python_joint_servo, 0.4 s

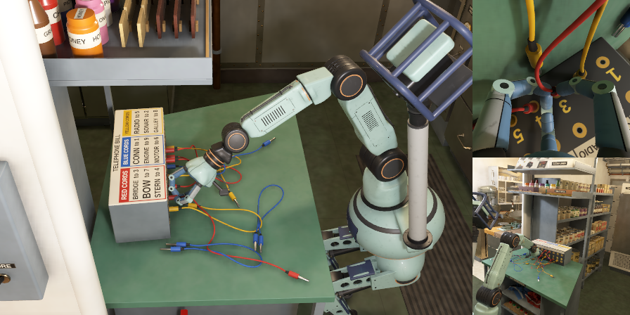R joints -16 11 95 20 12 -45, 646 204 33, 69 31 -65, 44 53 73, 6, tips 0 -9 130, 11 10 132, -9 -3 129. Torso joints 47. Base. Camera 521 1277 1112, -4 -76 -65, -100 3 2
arm.servo_j([-0.281, 0.189, 1.664, 0.344, 0.215, -0.788])
arm.gripper.move(0.006)
arm.move_thumb(0.000, -0.009, 0.130)
arm.move_index(0.011, 0.010, 0.132)
arm.move_middle(-0.009, -0.003, 0.129)
torso.move(0.047)
base.move(0.000, 0.000, 0.000)

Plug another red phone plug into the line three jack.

arm.servo_j([-0.282, 0.172, 1.689, 0.357, 0.207, -0.801])
arm.gripper.move(0.021)
arm.move_thumb(0.000, -0.019, 0.133)
arm.move_index(0.015, 0.008, 0.132)
arm.move_middle(-0.018, 0.009, 0.133)
